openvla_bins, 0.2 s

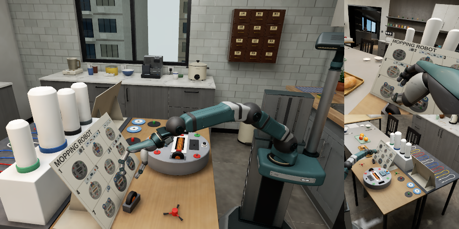R -149 211 772, -26 95 -17, -97 -25 3, 32, tips 15 23 124, 24 70 126, 6 70 125. Base. Camera 1495, 2 -93 -37

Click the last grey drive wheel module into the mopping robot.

128 130 130 108 144 125 86 128 128 128 128 128 128 128 128 128 128 128 128
